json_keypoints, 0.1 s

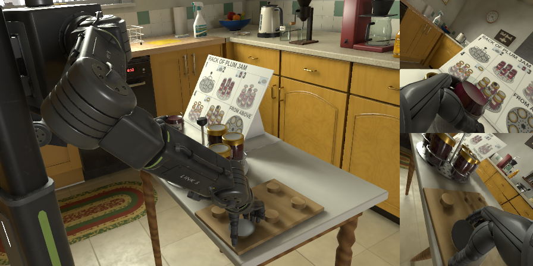R 167 -478 23, 0 0 -100, 97 25 0, 77, tips 13 -5 104, 18 84 105, 3 84 105, -11 85 103, -23 82 89. L 498 37 56, 48 -86 -17, -87 -49 0, 64, tips 13 4 104, 18 -71 105, 4 -74 105, -10 -74 102, -23 -87 85. Base. Camera -354 -848 532, 68 62 -39, 65 -75 -7
{"right": {"points": [166.8, -477.3, 142.9, 119.9, -489.9, 23.0, 213.4, -465.9, 22.8], "thumb": [12.6, -5.5, 104.2], "index": [17.7, 83.6, 105.1], "middle": [3.2, 83.7, 105.4], "ring": [-10.7, 84.6, 102.7], "little": [-22.8, 82.4, 88.6]}, "left": {"points": [440.6, 139.9, 76.5, 461.3, 16.3, 55.4, 534.7, 57.1, 55.7], "thumb": [13.0, 4.0, 103.8], "index": [18.0, -71.0, 104.9], "middle": [3.5, -74.3, 105.0], "ring": [-10.1, -73.6, 101.9], "little": [-23.4, -87.3, 85.5]}, "base": [0.0, 0.0, 0.000]}

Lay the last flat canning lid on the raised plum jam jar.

{"right": {"points": [166.8, -477.4, 142.9, 119.8, -489.9, 23.0, 213.4, -465.9, 22.8], "thumb": [12.3, -6.1, 104.1], "index": [17.8, 84.2, 105.8], "middle": [3.2, 84.0, 105.6], "ring": [-10.7, 84.4, 102.7], "little": [-23.2, 84.2, 87.6]}, "left": {"points": [440.2, 139.8, 76.5, 462.4, 16.9, 55.5, 532.9, 56.0, 55.7], "thumb": [12.7, 4.1, 103.8], "index": [18.0, -70.0, 104.9], "middle": [3.5, -69.3, 105.0], "ring": [-11.0, -74.1, 101.9], "little": [-23.5, -87.4, 85.4]}, "base": [0.0, 0.1, 0.000]}
